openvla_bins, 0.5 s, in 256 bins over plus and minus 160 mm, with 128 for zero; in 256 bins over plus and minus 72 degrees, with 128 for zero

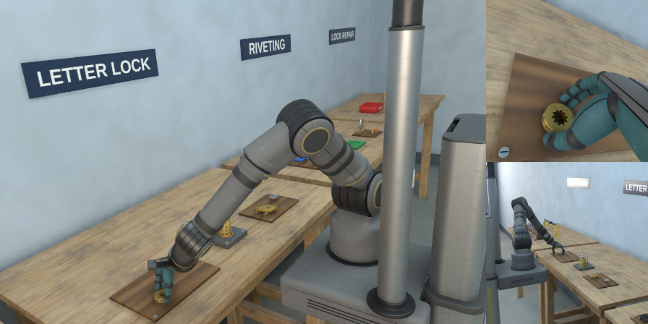R -187 307 932, -20 96 20, -38 -27 88, 46, tips 13 10 105, 20 69 106, 5 69 105. Base. Camera 595, -7 -95 -32

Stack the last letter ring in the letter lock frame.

128 128 128 128 128 128 66 128 129 128 128 122 128 128 124 127 128 128 128
